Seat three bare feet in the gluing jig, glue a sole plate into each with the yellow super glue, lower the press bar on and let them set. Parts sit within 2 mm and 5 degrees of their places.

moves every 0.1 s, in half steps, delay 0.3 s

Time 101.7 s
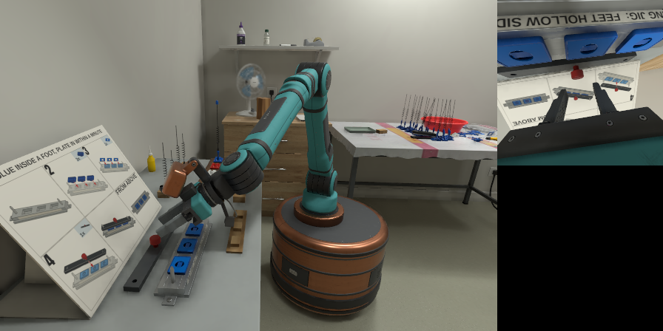C520 R449597397418555484519500402047

R468548496
R468548496
R478532498
R488514500
R498502502
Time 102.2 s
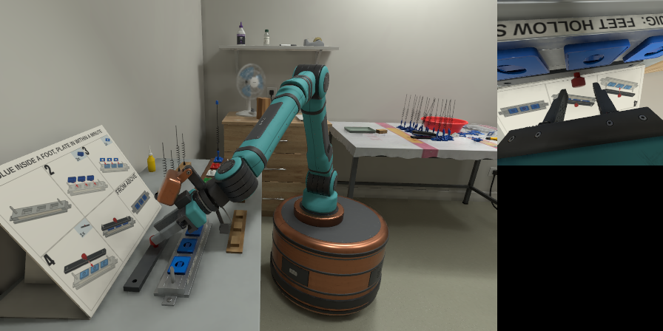C520 R445603397418555484519500402047

hold
R502498502500498500460
R502498500500498500460
R502496500500500500460
R502496502500500500475
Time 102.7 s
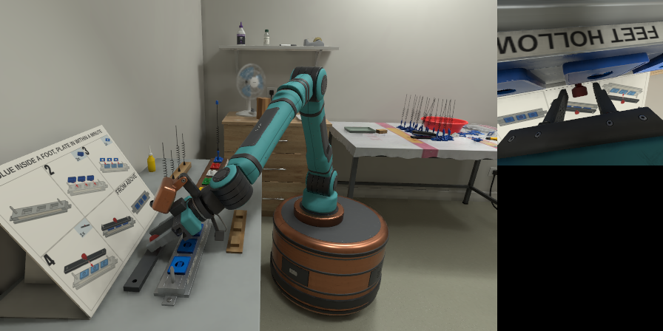C520 R443606396418554484519500402047

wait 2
R502474500
R506452501
R521418496
R544398493498502502500
R571394490
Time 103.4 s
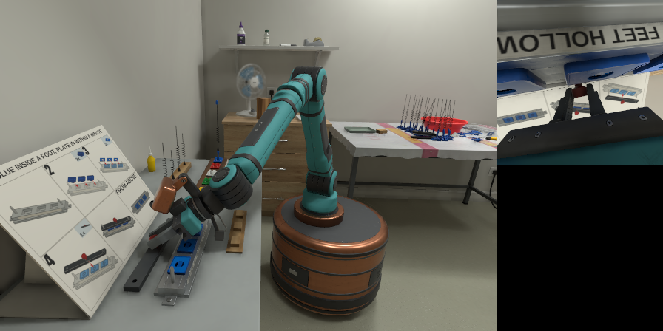C520 R443606396418555483520500402025

R589408491498502500500
R589430495498498500500
R576454496498496498500
R550486495
R529512498
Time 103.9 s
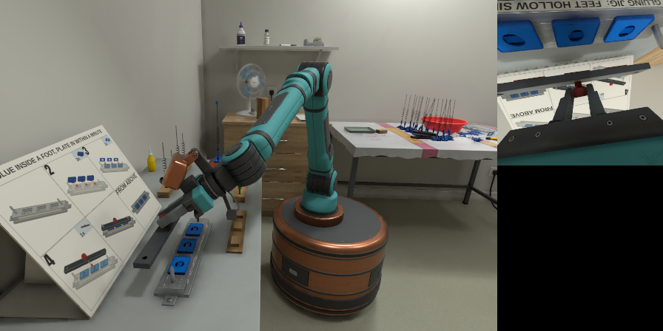C520 R451591395418555484519500402025

R515520499
hold
hold
hold
hold
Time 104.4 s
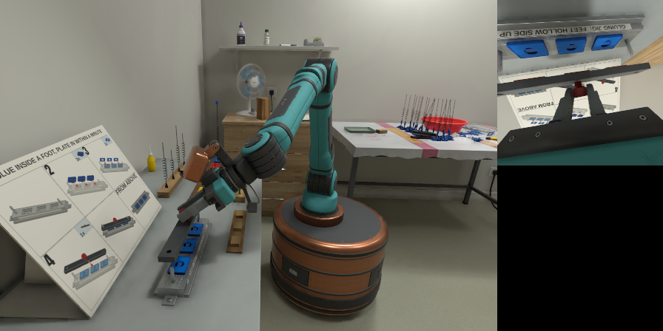C520 R463587394419556482521499402025

R502504500
R502516500500498500500
R504526501
R504528501
R503528503
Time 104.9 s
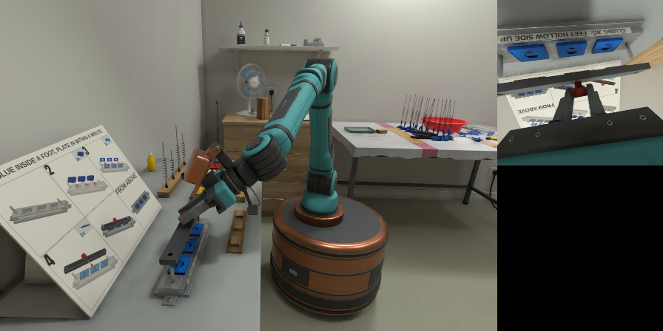C520 R463589393419556482521499402025

R503528503
R502528502
R502524500
R504516501
R503506503
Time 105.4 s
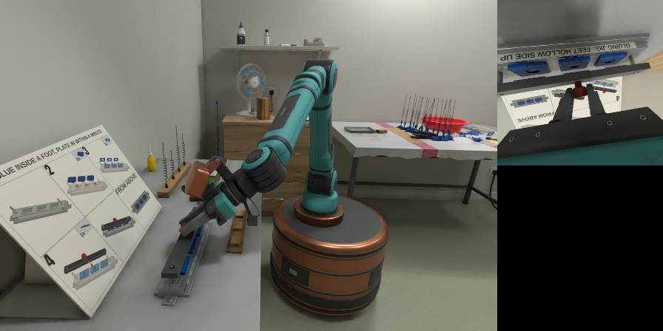C520 R463595393420556482521499402025

hold
R502500502500500500516
hold
hold
hold
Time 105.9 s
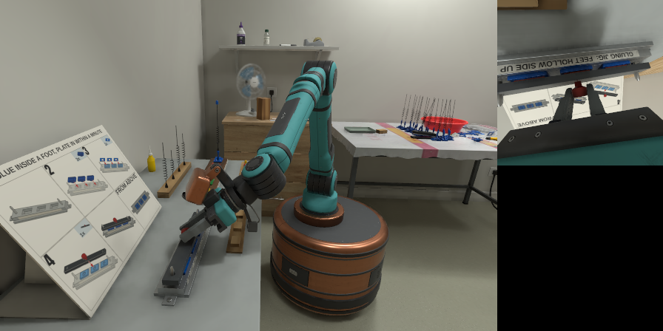C520 R463599393419556482522499402025

hold
hold
R502472502
R505448503
R522418513
R542404524
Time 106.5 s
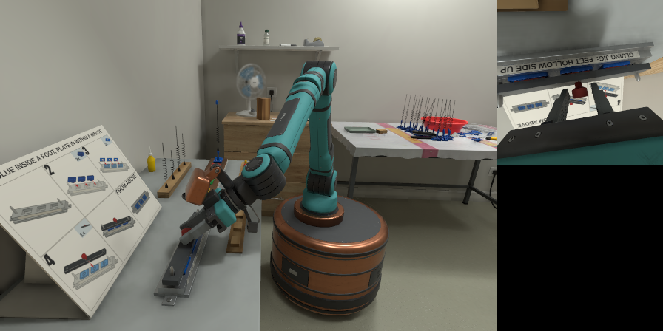C520 R463600393419556482522499402041

R564392535
R576392543500500500534
R573408541
R558428533
R535458520
